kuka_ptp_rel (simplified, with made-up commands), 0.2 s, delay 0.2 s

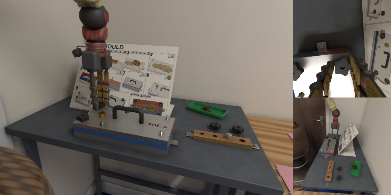R joints -3 14 37 94 0 33 101, 557 27 78, 0 0 -100, 99 -14 0, 33. Torso joints 246. Camera 17 -252 320, 92 19 -35, 21 -98 3

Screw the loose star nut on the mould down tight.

PTP_REL {A1 -0.13, A2 -0.27, A3 0.17, A4 0.25, A5 -0.36, A6 -0.61, A7 4.11}
GRIP(44.1)
